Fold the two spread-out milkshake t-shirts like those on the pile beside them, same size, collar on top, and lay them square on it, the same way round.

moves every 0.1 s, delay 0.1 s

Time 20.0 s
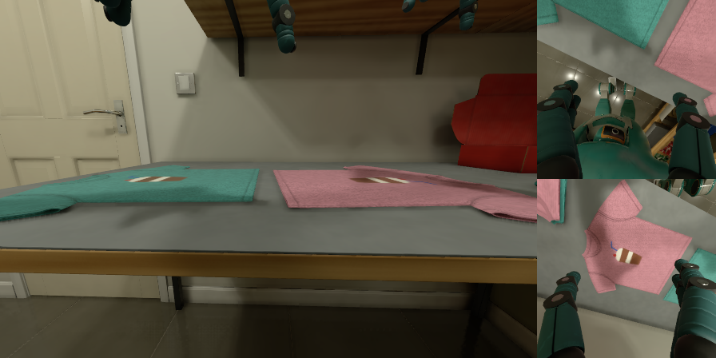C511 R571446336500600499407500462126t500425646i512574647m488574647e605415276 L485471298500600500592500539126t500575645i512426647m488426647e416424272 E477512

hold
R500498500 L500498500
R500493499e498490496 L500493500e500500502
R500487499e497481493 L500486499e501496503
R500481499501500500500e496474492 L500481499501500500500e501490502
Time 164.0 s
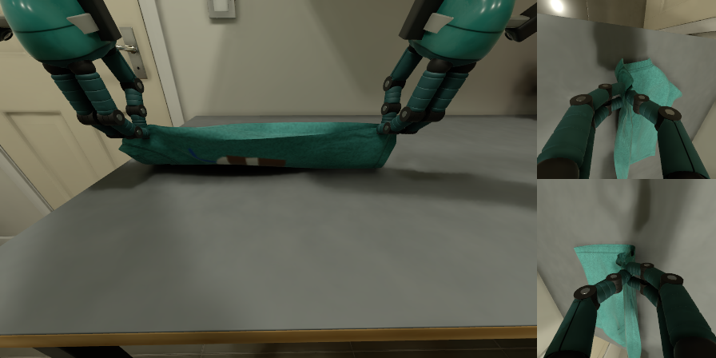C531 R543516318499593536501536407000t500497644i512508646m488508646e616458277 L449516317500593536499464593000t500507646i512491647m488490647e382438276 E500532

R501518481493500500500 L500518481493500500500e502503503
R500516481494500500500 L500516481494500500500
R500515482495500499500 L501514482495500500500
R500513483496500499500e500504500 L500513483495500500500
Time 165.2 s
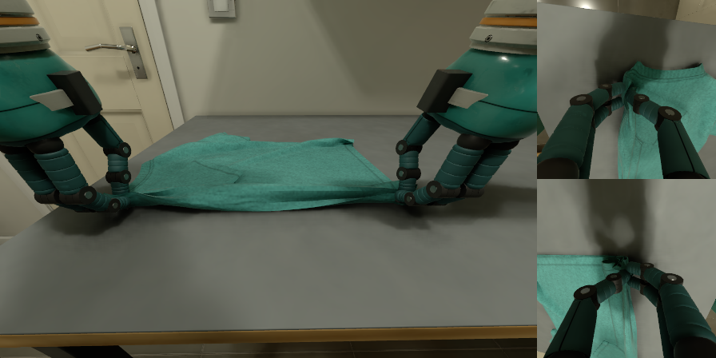C531 R543532297499598518501518402000t500497644i512508646m488508646e617464276 L450532296500598518499482598000t500507645i512491647m488490647e382444278 E500532

hold
hold
Rt500523485i500482491 Lm500521489
Rt500512492i500491495m500490495 Lt500485490i500512493m500512493
Rt500490499i500509499m500508499 Lt500507498i500494498m500494498
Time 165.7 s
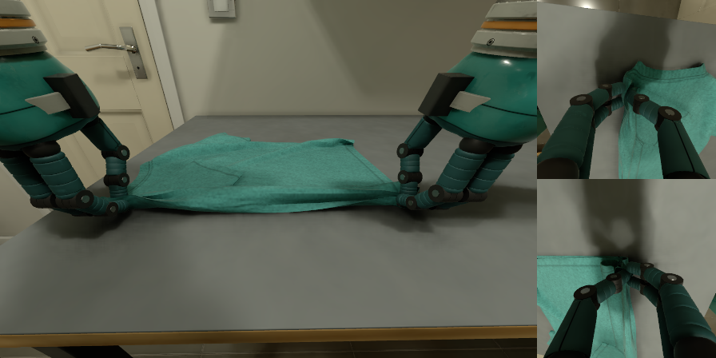C531 R543533296499599517501517401000t500497644i512508646m488508646e617464276 L450532295500598517499483598000t500507645i512491647m488490647e382444278 E500532

Rt500474501i500521501m500521501 Lt500523500i500481499m500481500
Rt500473502i500524501m500524501 Lt500526501i500478500m500478501
Rt500477501i500518501m500518501 Lt500521501i500482501
Rt500490500i500508500m500508500 Lt500509500i500492500m500492500
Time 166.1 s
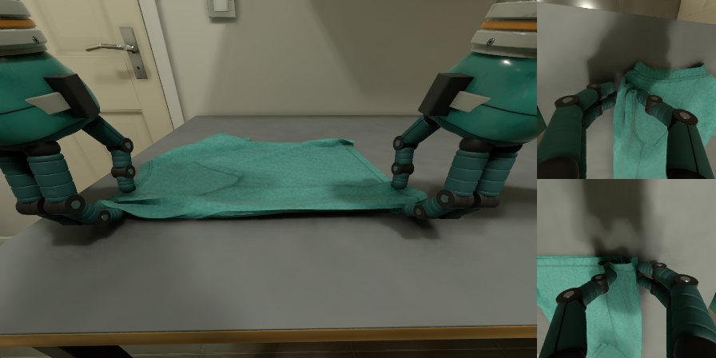C531 R543533296499599517501517401035t500474645i512526646m488526647e617464276 L450532295500598517499483598036t500527645i512474646m488474646e382444278 E500532

Rt500497500 Lt500502500i500498500m500498500
hold
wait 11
R500494499 L500495499
R500487498 L500488498499500500500
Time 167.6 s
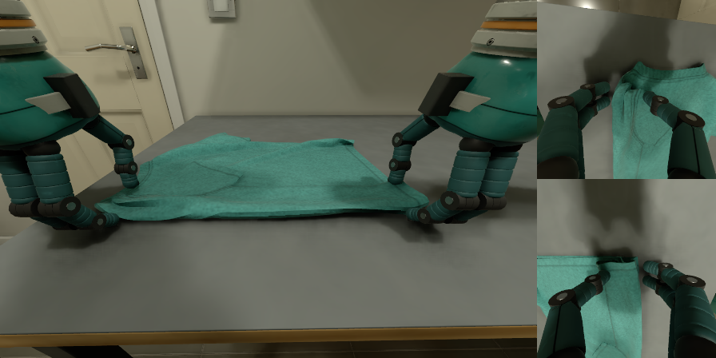C531 R543533296499599517501517401045t500468645i512531646m488531647e617464276 L450532295500598517499483598045t500532645i512470646m488469646e382444278 E500532

R500479498499500500500 L500480498498500500500
R500474498497500499500 L500475499498500500500
R500472500497500499500 L501474500497500500500
R500474502497500500500 L502475502497500500500e500485494
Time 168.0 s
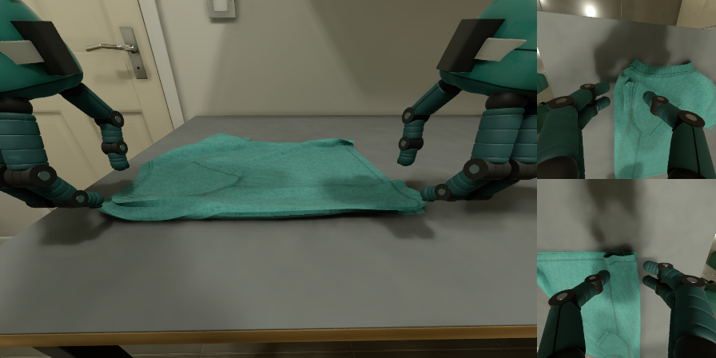C531 R543523295500599515502515401045t500468645i512531646m488531647e617460276 L450523295500599515499485599045t500532645i512470646m488469646e381440276 E500532

R499477506497500500500 L502477507497500500500e502486496
R499478511497500500500 L504478512497500500500e503489499
R499479517496500500500 L506480517496500500500e507492504
R500481521496500500500 L508481522496500500500e510494508
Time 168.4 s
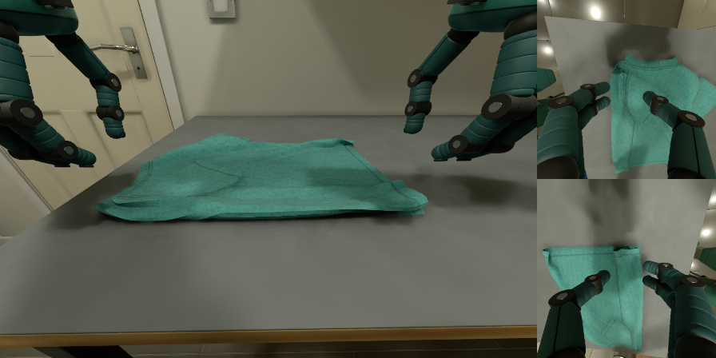C531 R543513299500599510501510401045t500468645i512531646m488531647e617454276 L451513298500599510498490599045t500532645i512470646m488469646e382434274 E500532

R499482526497500500500 L509482528497500500500e512494510
R499484530497500500500 L510484532497500500500e516494513
R499486534497500500500 L511487536497500500500
R499488537497500500500 L513489540497500500500
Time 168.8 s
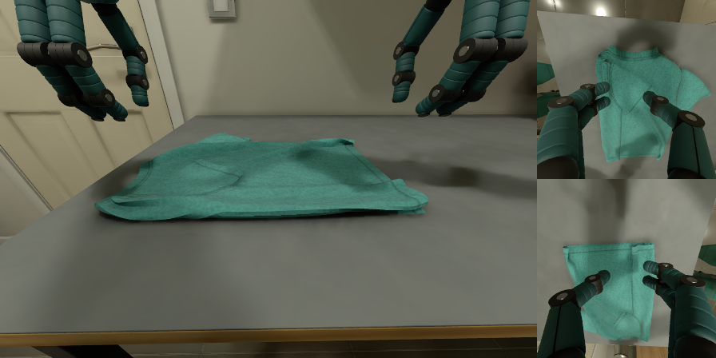C531 R543505310500600505501505400045t500468645i512531646m488531647e613452280 L455506311500600505498495600045t500532645i512470646m488469646e387431278 E500532

R499492539498500500500e484499514 L513492541497500500500
R499495537498500500500e484498513 L512494540498500500500
R500497530 L510497532499500500500
R500498521499500500500 L507499523
